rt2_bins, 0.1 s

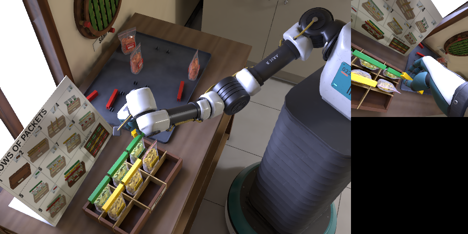R 578 -377 1004, -21 19 -96, 21 -95 -24, 8, tips 17 36 125, 22 61 124, 2 58 121, -10 40 66, -22 39 59. Base. Camera 906 239 2044, -36 -45 -82, -79 62 0

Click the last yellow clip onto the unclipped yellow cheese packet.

0 128 128 128 128 128 128 254 128 128 128 128 128 128 128 128 128 128 128 128 128 128 128 119 118 135
